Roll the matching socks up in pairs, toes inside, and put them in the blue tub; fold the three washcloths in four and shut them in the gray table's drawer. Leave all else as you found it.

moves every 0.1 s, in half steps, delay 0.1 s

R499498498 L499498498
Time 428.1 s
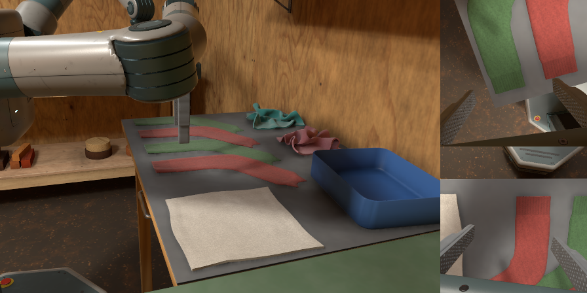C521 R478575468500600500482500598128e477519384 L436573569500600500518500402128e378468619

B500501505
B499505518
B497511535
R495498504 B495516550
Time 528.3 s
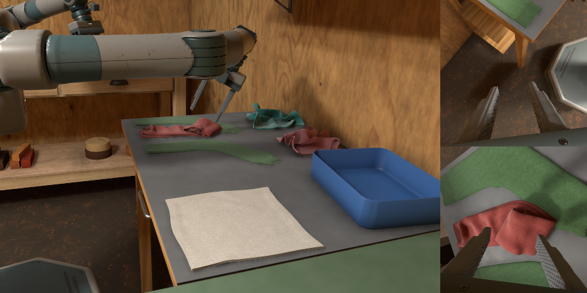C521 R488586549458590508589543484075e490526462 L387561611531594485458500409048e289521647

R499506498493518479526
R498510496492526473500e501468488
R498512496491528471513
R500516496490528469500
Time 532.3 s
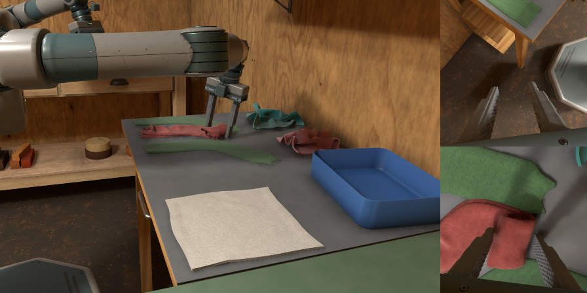C521 R499598543481598511585521452075e491525453 L387562611531594485458500409048e289521647

R490486502513500523508
R490486502513500523500
R490484502513498523509
R490482502513500523500
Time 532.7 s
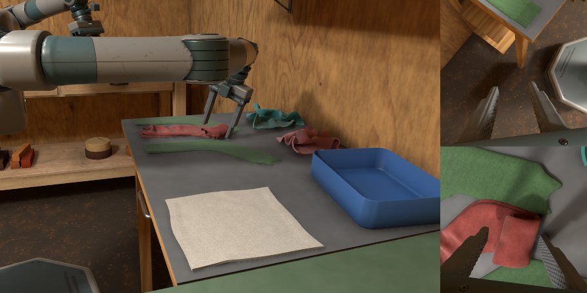C521 R498596543469594517582535454092e491528451 L387561611531594485458500409048e289521647

R492482502513500523500
R494486501510500517500
hold
hold
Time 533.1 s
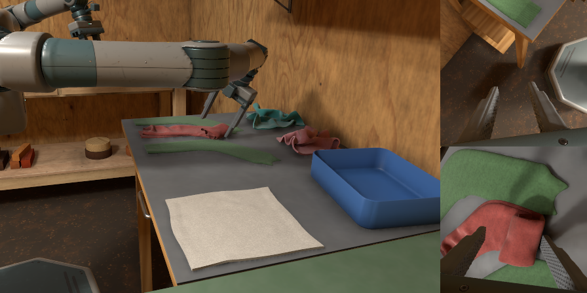C521 R497594544460589523577546457092e491531450 L387561611531594485458500409048e289521647

hold
hold
R495494503500502500500
R491492509500504500500
R486488513500506500500
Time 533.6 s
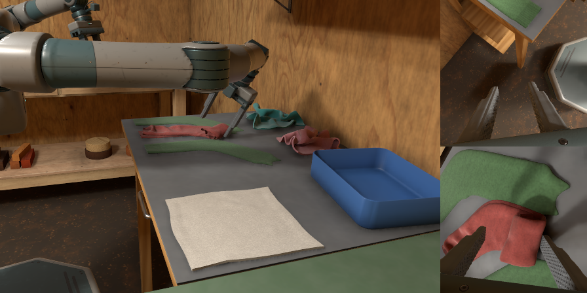C521 R496593545459588523577547456092e491531450 L387561611531594485458500409048e289521647

R483488515
R482486513
R481486511
R481486511503498501500
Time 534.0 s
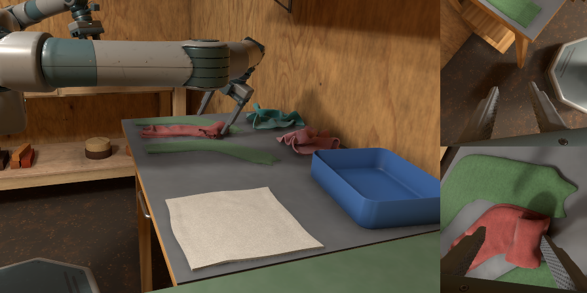C521 R494592547460589524576546454092e491530451 L387561611531594485458500409048e289521647

R480488509e500488513
R480488509501496502500e500490513 Le504496500
R479490507500496500500
R477490508500494500500
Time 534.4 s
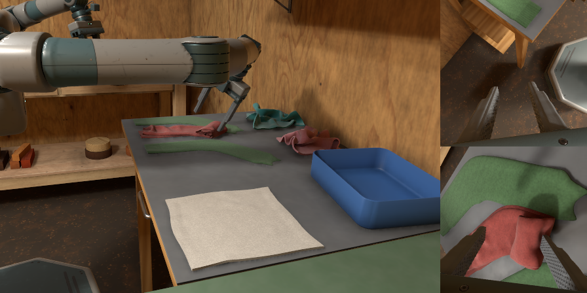C521 R491590549459588523576547456092e491528452 L388561611531594485458500409048e289521647

R477494508500494500500
R477494508500494500500
R477494508500494500500
R477496508500494500500
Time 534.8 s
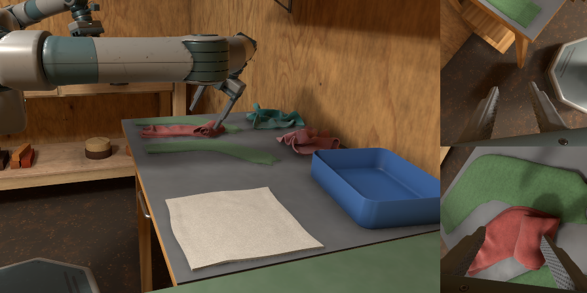C521 R487589551458588522578547459092e491527454 L387562611531594485458500409048e289521647

R477496508500494500500
R483498506
hold
hold
